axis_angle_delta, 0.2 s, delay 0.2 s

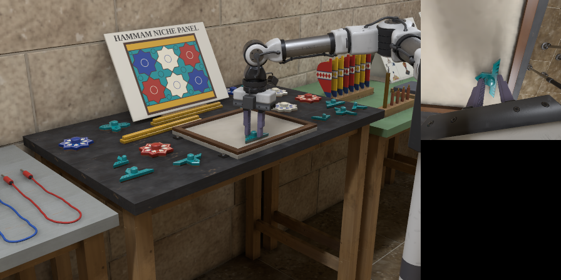R 729 212 36, 0 1 -100, -74 -67 -1, 28. Base. Camera -509 761 504, 89 -30 -34, -33 -94 -2

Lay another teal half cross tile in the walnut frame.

position: 0.9 -2.4 2.8; rotation: 0.00 0.00 -1.00 4.0
